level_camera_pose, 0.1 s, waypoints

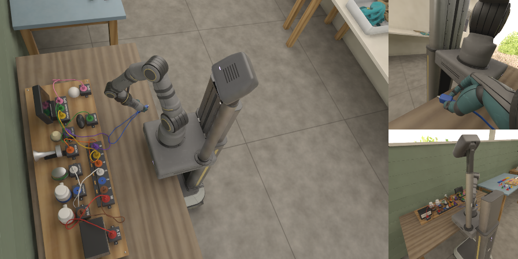R -9 1455 893, 37 84 40, 74 0 -67, 3, tips 13 29 104, 13 51 105, 5 38 53. Base. Camera 1556, 15 87 47, 98 -17 0
R498864473537584540574500433003t500500500i500500500m500500500 B500500500

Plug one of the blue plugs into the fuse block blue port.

R498864473538583541574500433000t502516494i503485494 B491526500
